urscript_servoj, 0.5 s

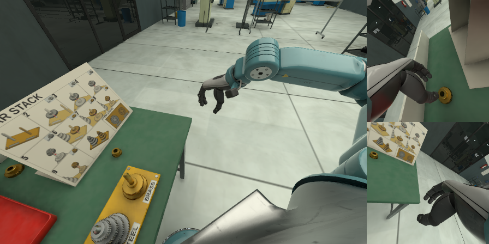R joints 92 82 -76 134 -111 68 -134, 440 -304 200, 0 1 -100, 98 17 0, 42, tips 15 18 124, 24 75 125, 6 75 125. L joints 91 52 -89 55 98 -46 -16, 661 430 105, 0 1 -100, -97 26 0, 41, tips 15 -19 124, 24 -75 126, 6 -75 125. Torso joints 269. Base. Camera 155 -41 522, 60 -32 -74, -48 -88 0
servoj([1.6116, 1.4380, -1.3265, 2.3420, -1.9370, 1.1931, -2.3434]) # right
rq_move(144) # right
set_thumb([0.015, 0.018, 0.124]) # right
set_index([0.024, 0.075, 0.125]) # right
set_middle([0.006, 0.075, 0.125]) # right
servoj([1.5826, 0.9004, -1.5490, 0.9563, 1.7091, -0.8098, -0.2788]) # left
rq_move(146) # left
set_thumb([0.015, -0.019, 0.124]) # left
set_index([0.024, -0.075, 0.126]) # left
set_middle([0.006, -0.075, 0.125]) # left
set_torso([0.269])
set_base([0.000, 0.000, 0.0000])

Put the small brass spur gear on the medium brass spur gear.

servoj([1.6121, 1.4361, -1.3265, 2.3427, -1.9386, 1.1964, -2.3419]) # right
servoj([1.5806, 0.9033, -1.5473, 0.9581, 1.7116, -0.8066, -0.2812]) # left
rq_move(147) # left
set_base([-0.002, 0.002, 0.0034])
